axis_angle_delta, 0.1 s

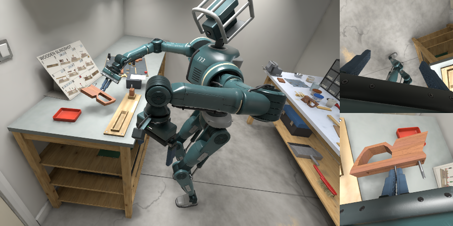R 647 -82 124, 50 47 -73, 87 -25 43, 5. L 353 535 268, -1 0 -100, 71 -71 -1, 110. Base. Camera 383 916 690, -13 -80 -58, -99 9 10

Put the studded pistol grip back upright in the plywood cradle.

right position: -1.1 2.0 1.2; rotation: -0.74 -0.43 0.52 9.8; gripper: 0.0
left position: 0.0 0.0 0.0
base: 0.0 0.0 0.0
